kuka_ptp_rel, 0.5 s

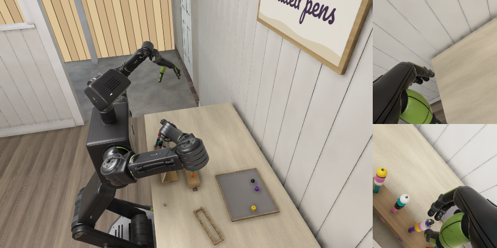R joints 115 23 -108 134 -117 73 -78, 357 -12 154, -1 -1 -100, 96 28 -1, 22, tips 15 28 124, 24 65 125, 6 65 125, -10 41 66, -21 39 60. L joints 90 93 -44 116 -88 99 -151, 339 432 347, 0 0 -100, -99 -10 0, 96, tips 15 12 123, 21 -106 124, 4 -106 125, -13 -107 122, -28 -104 102. Torso joints 416. Base. Camera 205 -893 1035, 13 78 -62, 98 -20 -5

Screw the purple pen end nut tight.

R: PTP_REL {A1 0.74, A2 11.08, A3 -4.82, A4 -5.89, A5 16.85, A6 -30.70, A7 -60.40}
R: GRIP(21.9)
L: PTP_REL {A1 0.01, A2 0.03, A3 0.00, A4 -0.20, A5 0.03, A6 0.00, A7 -0.19}
